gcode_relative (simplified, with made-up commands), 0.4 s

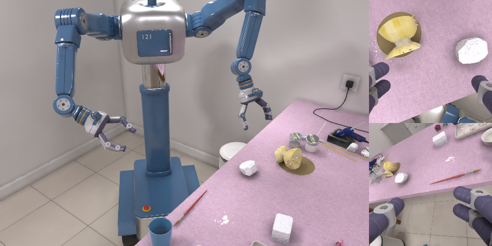R 667 -138 238, 26 84 -47, 74 -49 -46, 58, tips 0 -40 145, 12 35 146, -12 35 146. L 510 392 184, 34 27 -90, 33 -93 -16, 99, tips 0 59 146, 12 -57 147, -12 -57 147. Camera 1674 -74 835, -87 12 -48, 14 99 0

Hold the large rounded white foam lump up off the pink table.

T1 G91 G1 X15.4 Y65.1 Z18.5 A2.8 B8.0 C-3.0 S65.8
T1 M100 (thumb) 0.0 -0.7 -0.4
T1 M100 (index) 0.0 1.9 -0.4
T1 M100 (middle) 0.0 1.9 -0.4
T2 G91 G1 X30.3 Y-21.6 Z-36.6 A0.2 B-5.0 C2.7 S100.2
